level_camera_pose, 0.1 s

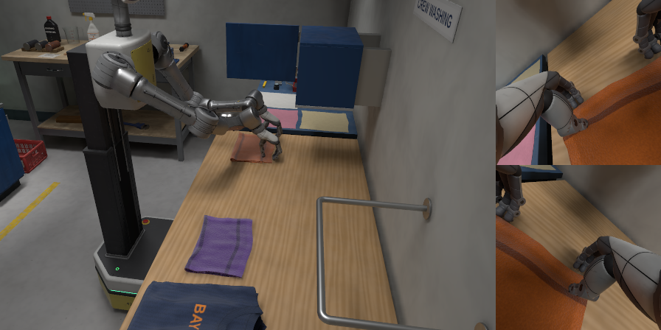R 114 926 1668, -5 100 0, 100 5 -8, 35, tips 14 25 134, 25 75 135, 6 76 135, -11 76 132. L 132 924 1857, -6 100 0, -99 -6 10, 34, tips 14 -24 134, 25 -75 135, 6 -73 135, -11 -73 132. Base. Camera 1749, 0 51 86, 100 -1 0
R528731667495600500600505492035t500500500i500500500m500500500r500500500 L533731714494600500401494510034t500500500i500500500m500500500r500500500 B500500500

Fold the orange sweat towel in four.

R527730667495600500600505492035t500501501i500501500 L532730714494600500401494510035t500499500i499499500m500498500r500497500
